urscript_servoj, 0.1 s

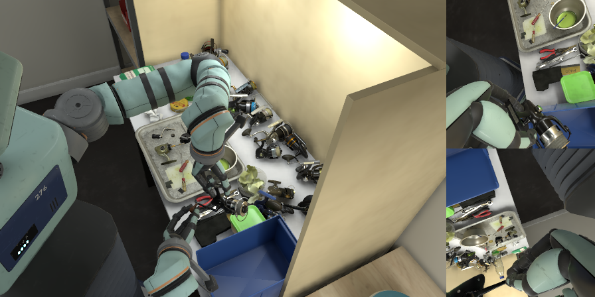R joints 66 25 -46 106 -98 67 2, 390 152 240, 15 99 -1, -76 11 -64, 0, tips 12 31 104, 17 37 104, 3 46 106. L joints 85 68 -43 119 155 -132 -68, 442 189 289, 58 -17 -79, 79 -10 60, 16, tips 13 -26 103, 13 -71 106, 6 -38 53. Torso joints 191. Camera 587 -221 921, -22 63 -75, 94 33 0
servoj([1.1521, 0.4388, -0.8111, 1.8559, -1.7157, 1.1677, 0.0295]) # right
rq_move(255) # right
set_thumb([0.012, 0.031, 0.104]) # right
set_index([0.017, 0.037, 0.104]) # right
set_middle([0.003, 0.046, 0.106]) # right
servoj([1.4900, 1.1862, -0.7569, 2.0835, 2.7111, -2.3119, -1.1802]) # left
rq_move(206) # left
set_thumb([0.013, -0.026, 0.103]) # left
set_index([0.013, -0.071, 0.106]) # left
set_middle([0.006, -0.038, 0.053]) # left
set_torso([0.191])

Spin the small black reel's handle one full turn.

set_thumb([0.013, 0.041, 0.101]) # right
set_index([0.017, 0.034, 0.103]) # right
set_middle([0.003, 0.041, 0.103]) # right
servoj([1.4912, 1.1868, -0.7576, 2.0842, 2.7126, -2.3129, -1.1803]) # left
rq_move(253) # left
set_thumb([0.012, -0.033, 0.101]) # left
set_index([0.013, -0.066, 0.106]) # left
